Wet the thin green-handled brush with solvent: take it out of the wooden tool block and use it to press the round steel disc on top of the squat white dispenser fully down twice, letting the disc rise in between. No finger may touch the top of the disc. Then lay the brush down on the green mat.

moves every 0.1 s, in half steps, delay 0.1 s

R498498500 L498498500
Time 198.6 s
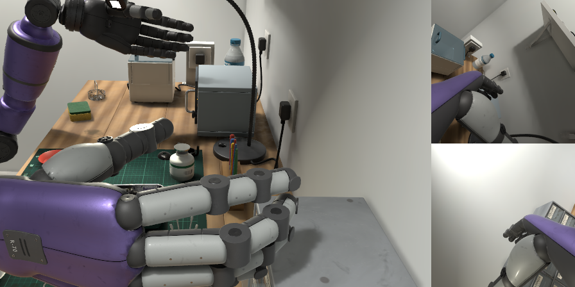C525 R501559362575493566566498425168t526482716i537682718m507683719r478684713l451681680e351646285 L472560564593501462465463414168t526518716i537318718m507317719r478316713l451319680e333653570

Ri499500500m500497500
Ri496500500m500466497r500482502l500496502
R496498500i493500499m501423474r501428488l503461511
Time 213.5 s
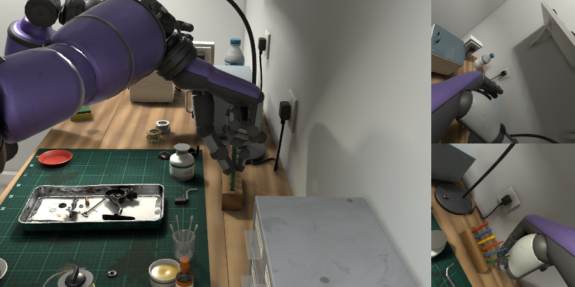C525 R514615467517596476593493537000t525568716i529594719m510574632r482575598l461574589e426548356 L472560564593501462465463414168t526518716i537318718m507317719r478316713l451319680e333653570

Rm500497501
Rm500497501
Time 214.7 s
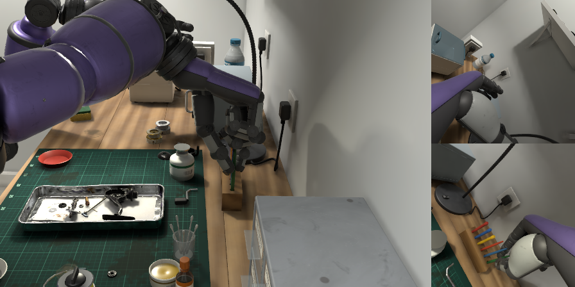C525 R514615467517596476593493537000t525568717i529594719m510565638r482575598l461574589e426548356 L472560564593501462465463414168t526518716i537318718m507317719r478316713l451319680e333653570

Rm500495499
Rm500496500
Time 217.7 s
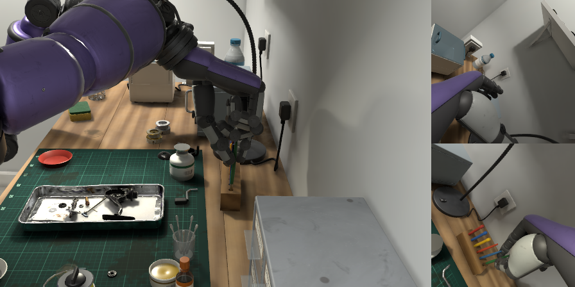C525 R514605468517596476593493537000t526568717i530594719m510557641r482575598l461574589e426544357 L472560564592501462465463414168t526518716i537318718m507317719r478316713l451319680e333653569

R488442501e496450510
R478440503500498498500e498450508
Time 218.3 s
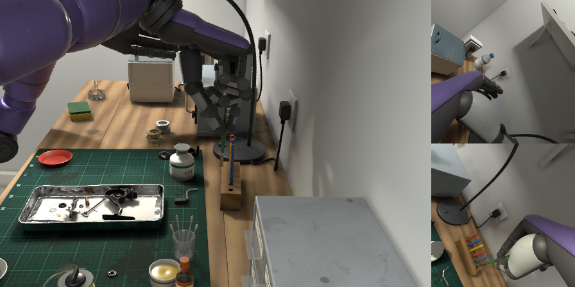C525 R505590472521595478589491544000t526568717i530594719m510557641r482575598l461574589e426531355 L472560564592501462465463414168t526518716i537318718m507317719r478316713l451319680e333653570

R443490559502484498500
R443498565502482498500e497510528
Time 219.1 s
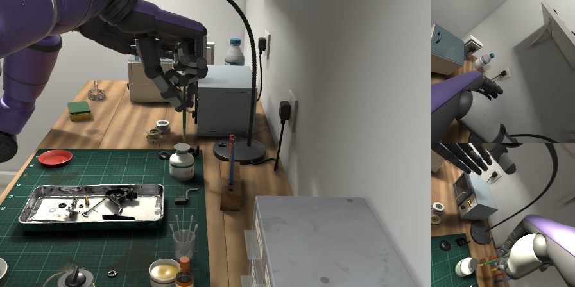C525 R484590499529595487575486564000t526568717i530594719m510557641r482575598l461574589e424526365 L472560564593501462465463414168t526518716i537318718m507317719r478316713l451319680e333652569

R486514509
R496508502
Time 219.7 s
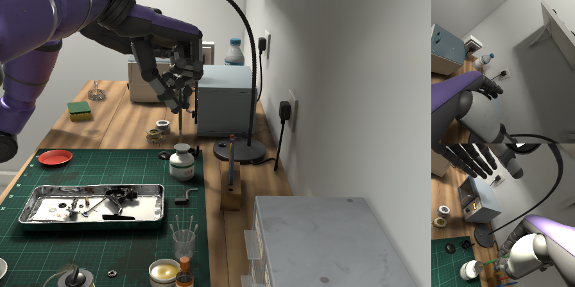C525 R482593501528595488574486565000t526568717i530594719m510557641r482575598l461574589e424528365 L472560564593501462465463414168t526518716i537318718m507317719r478316713l451319680e333653569

R500502500
R502506500
R500510500
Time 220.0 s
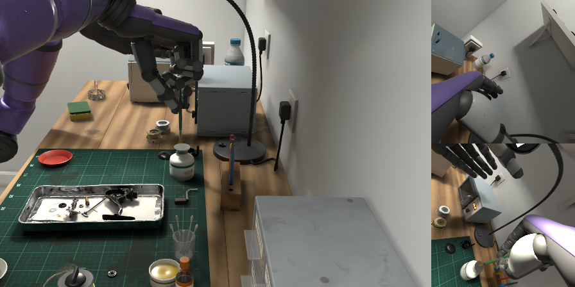C525 R483594501528595488574486565000t526568717i530594719m510557641r482575598l461574589e424529365 L472560564593501462465463414168t526518716i537318718m507317719r478316713l451319680e333653569

R498512500
R498516498
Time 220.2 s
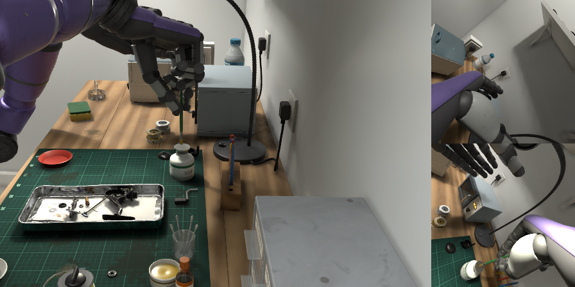C525 R483595501528595488574486565000t526568717i530594719m510557641r482575598l461574589e424530365 L472560564593501462465463414168t526518716i537318718m507317719r478316713l451319680e333653569

R498518498
R498518500m500501504
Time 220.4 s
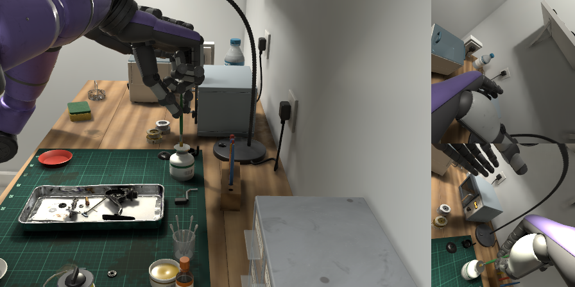C525 R483596501528595488574486565000t526567717i530593719m510557641r482575598l461574589e424531365 L472560564593501462465463414168t526518716i537318718m507317719r478316713l451319680e333652569

R498520500m500502506
R498520498m501503508
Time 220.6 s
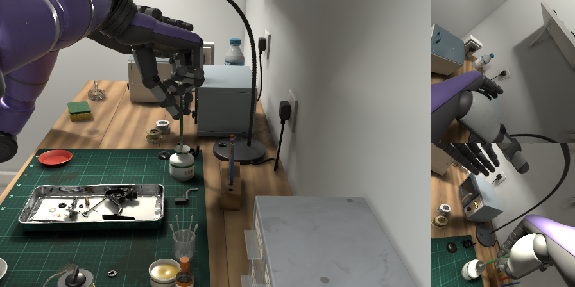C525 R483597501528595488574486565000t526568717i530594719m510558641r482575598l461574589e424531365 L472560564593501462465463414168t526518716i537318718m507317719r478316713l451319680e333652569

R496518498m501503508
hold
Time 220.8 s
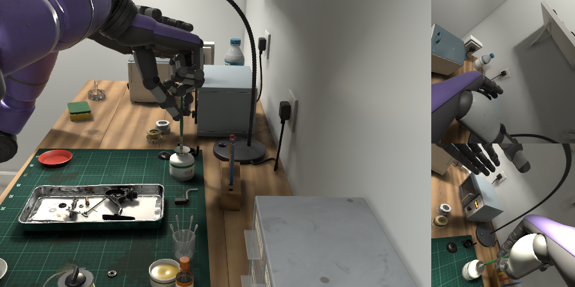C525 R483597501529595488574486565000t526568716i530594719m510558641r482575598l461574589e424532365 L472560564593501462465463414168t526518716i537318718m507317719r478316713l451319680e333653569

R498518498m500503507
hold
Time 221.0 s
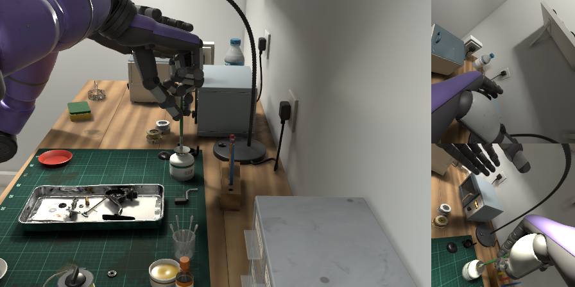C525 R483597501529595489574485565000t526568716i530594719m510559641r482575598l461574589e424532365 L472560564593501462465463414168t526518716i537318718m507317719r478316713l451319680e333653569

hold
hold
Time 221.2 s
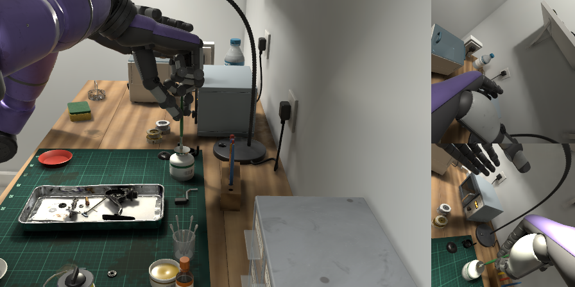C525 R483597501529595489574485565000t526568716i530594719m510559641r482575598l461574589e424532365 L472560564593501462465463414168t526518716i537318718m507317719r478316713l451319680e333653569

hold
R498520498
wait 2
R496512498
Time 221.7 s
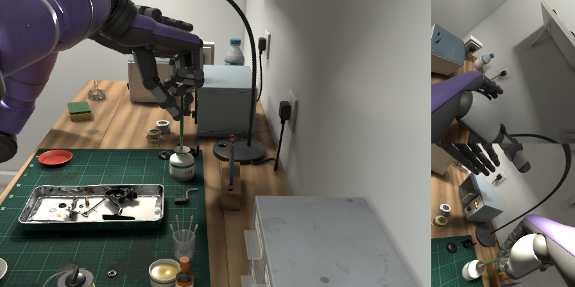C525 R483597501529595489574485565000t526568716i530594719m510559641r482575598l461574589e424532365 L472560564593501462465463414168t526518716i537318718m507317719r478316713l451319680e333653569

R496502498e500508500
R498492498e500504504
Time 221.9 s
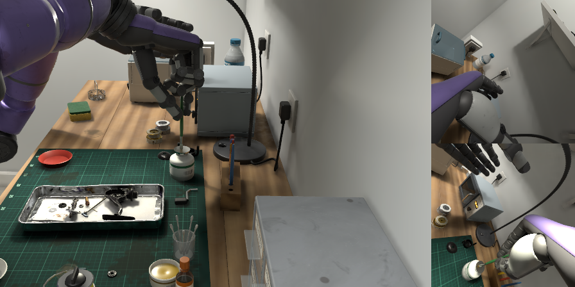C525 R483596501529595489574485565000t526568716i530594719m510559642r482575598l461574589e424531364 L472560564593501462465463414168t526518716i537318718m507317719r478316713l451319680e333653570

R498486498e500504502 Le508498496
R496486498
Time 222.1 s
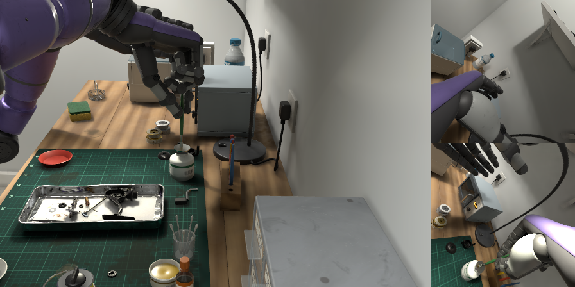C525 R483595501528595488574486565000t526568716i530594719m510560642r482575598l461574589e424530364 L472560564593501462465463414168t526518716i537318718m507317719r478316713l451319680e334653570

R496486498m500498502
R496494500
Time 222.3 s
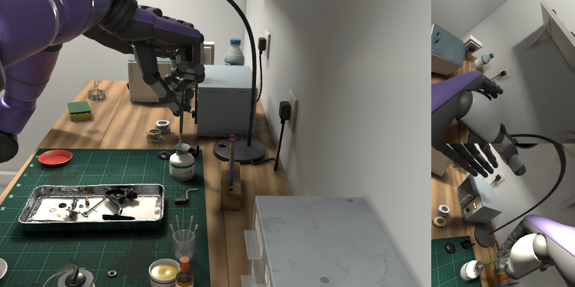C525 R483594500528595488574486565000t526568716i530594719m510559642r482575598l461574589e424529364 L472560564592501462465463414168t526518716i537318718m507317719r478316713l451319680e333652570

Rm499497501 L498500502
R498498500
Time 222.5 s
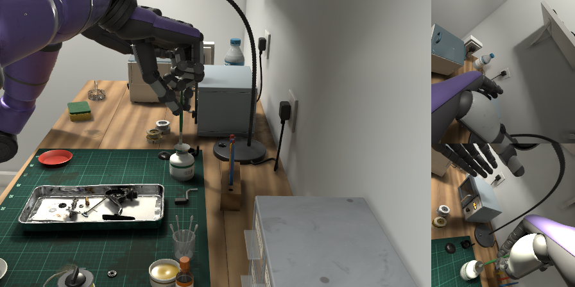C525 R483594501528595488574486565000t526568716i530594719m510558642r482575598l461574589e424529365 L472560564593501462465463414168t526518716i537318718m507317719r478316713l451319680e333653570

Rm500498502
Rm501499503
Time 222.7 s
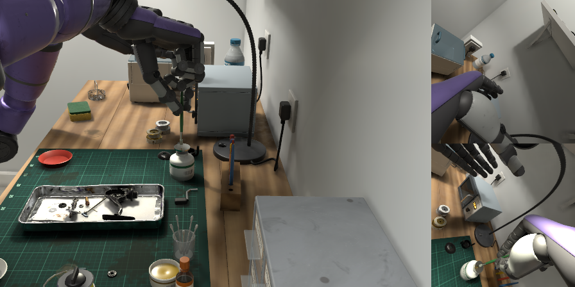C525 R483594501528595488574486565000t526568716i530594719m509558642r482575598l461574589e424529365 L472560564592501462465463414168t526518716i537318718m507317719r478316713l451319680e333653570

hold
hold
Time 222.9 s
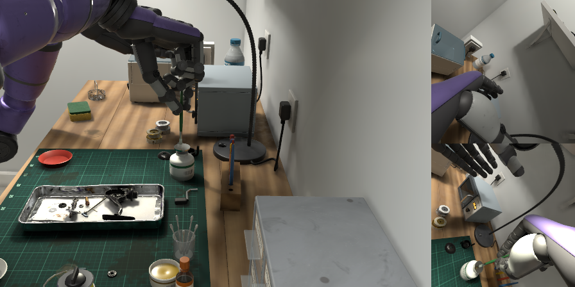C525 R483594501528595488574486565000t527568716i530594719m510558642r482575598l461574589e424529365 L472560564593501462465463414168t526518716i537318718m507317719r478316713l451319680e333652570

R498500500
hold
hold
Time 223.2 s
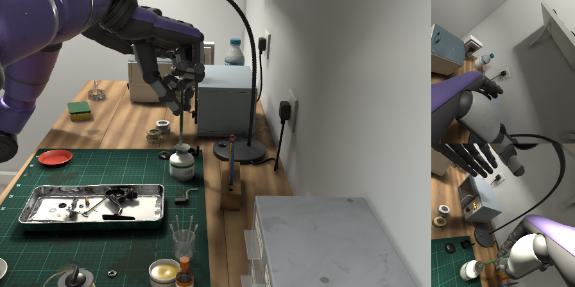C525 R483594501528595488574486565000t527568716i530594719m510558642r482575598l461574589e424529365 L472560564593501462465463414168t526518716i537318718m507317719r478316713l451319680e333652570

hold
R496504498
R496510498
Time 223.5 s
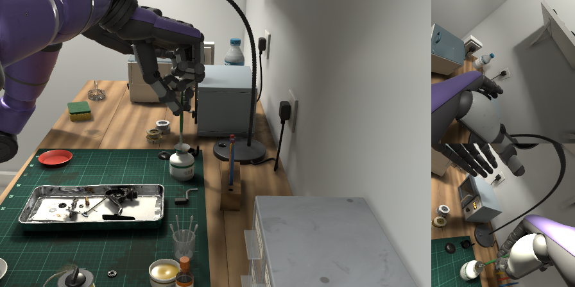C525 R483594501528595488574486565000t527568716i530594719m510558642r482575598l461574589e424529365 L472560564593501462465463414168t526518716i537318718m507317719r478316713l451319680e333652570

R498516500
R498518500
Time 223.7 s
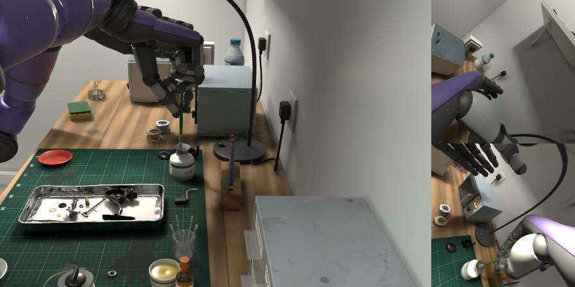C525 R483596501528595488574486565000t527568716i530594719m510558642r482575598l461574589e424530364 L472560564593501462465463414168t526518716i537318718m507317719r478316713l451319680e333652570

R496520500m500501503
R498522500m500501505
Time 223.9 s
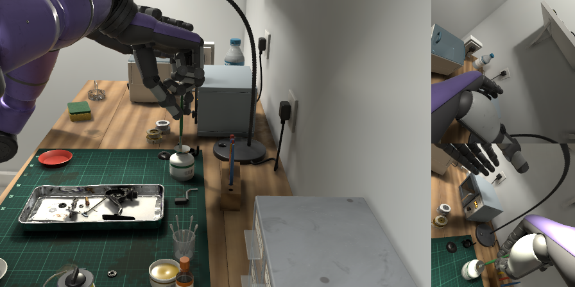C525 R483597501528595488574486565000t526568716i530594719m510558642r482575598l461574589e424531365 L472560564593501462465463414168t526518716i537318718m507317719r478316713l451319680e333652570

R498522500m500502506
R498522498m501502507
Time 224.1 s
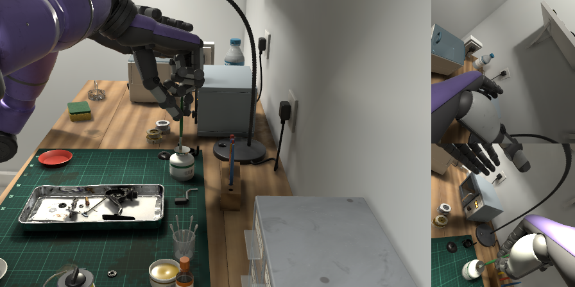C525 R483597501529595488574486565000t526568716i530594719m510558642r482575598l461574589e424532365 L472560564593501462465463414168t526518716i537318718m507317719r478316713l451319680e333652570

hold
Rm501503507
hold
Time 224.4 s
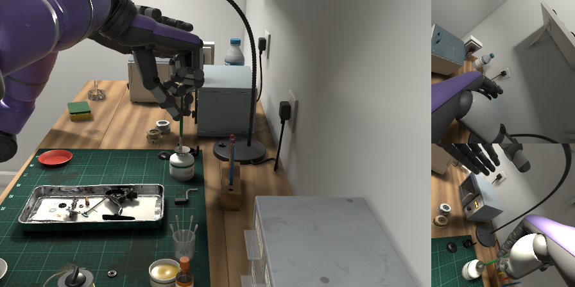C525 R483597501529595489574485565000t526568716i530594719m510559642r482575598l461574589e424532365 L472560564593501462465463414168t526518716i537318718m507317719r478316713l451319680e333653570

hold
R498512498
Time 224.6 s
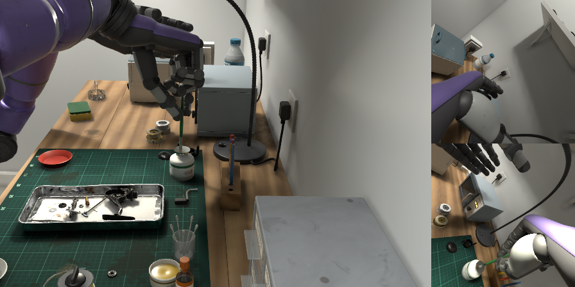C525 R483597501529595489574485565000t526568716i530594719m511559642r482575598l461574589e424532364 L472560564593501462465463414168t526518716i537318718m507317719r478316713l451319680e333653570

R498502498
R498492498e500504504
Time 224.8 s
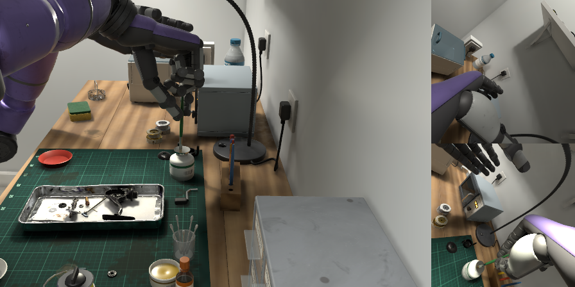C525 R483597501529595489574485565000t526568716i530594719m511559642r482575598l461574589e424531364 L472560564593501462465463414168t526518716i537318718m507317719r478316713l451319680e333653570

R496482498e500494502
R496472498m499498502 Le506498494
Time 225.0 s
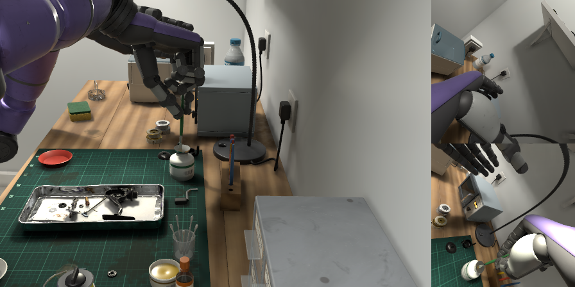C525 R483596501528595489574486565000t527568716i530594719m511560642r482575598l461574589e424529364 L472560564593501462465463414168t526518716i537318718m507317719r478316713l451319680e334653570

R496466500
R496468502m498497501
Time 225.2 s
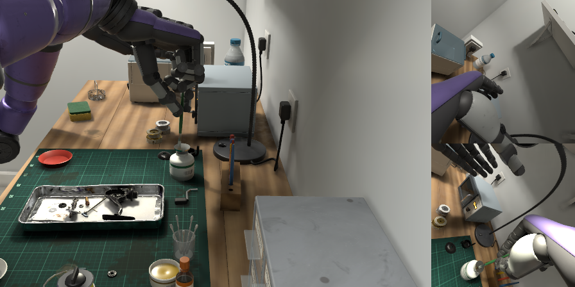C525 R484593500528595488574486565000t527568716i530594719m510559642r482575598l461574589e424526364 L472560564593501462465463414168t526518716i537318718m507317719r478316713l451319680e333652570

Rm499498502
Rm500498502
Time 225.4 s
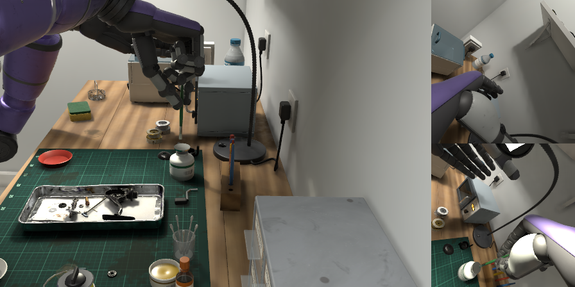C525 R483590501528595488574486565000t526568716i530594719m509558642r482575598l461574589e424526365 L471559564593501462465463414168t526519716i537318718m507317719r478316713l451319680e333652570

Rm502499504
Rt500501500i499499499m502514491r500495517l502495515
